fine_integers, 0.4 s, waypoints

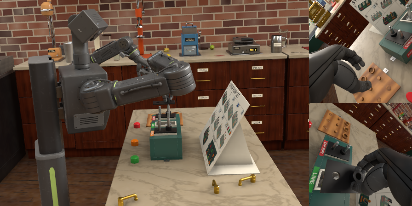R 403 12 1017, -1 -1 -100, 69 72 -2, 20, tips 13 22 104, 20 55 105, 5 53 105, -9 36 47, -18 35 43. L 391 333 1051, 0 0 -100, -85 52 0, 33, tips 12 -17 105, 20 -62 105, 5 -62 105, -8 -34 55, -18 -33 50. Base. Camera -111 -1643 1448, 26 93 -25, 96 -28 -5
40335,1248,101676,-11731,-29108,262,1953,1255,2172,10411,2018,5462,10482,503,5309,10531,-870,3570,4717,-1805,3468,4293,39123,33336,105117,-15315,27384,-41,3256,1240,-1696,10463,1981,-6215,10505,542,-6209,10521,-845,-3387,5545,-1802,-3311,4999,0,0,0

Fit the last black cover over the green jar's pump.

40733,2736,99043,-11953,-29033,126,499,1340,3245,10134,1883,4997,10423,484,4717,10322,-888,3587,4695,-1771,3472,4295,39138,33256,105157,-15309,27381,-41,3235,1249,-1684,10464,1978,-6212,10507,545,-6213,10519,-851,-3392,5481,-1738,-3316,4932,3,1,0
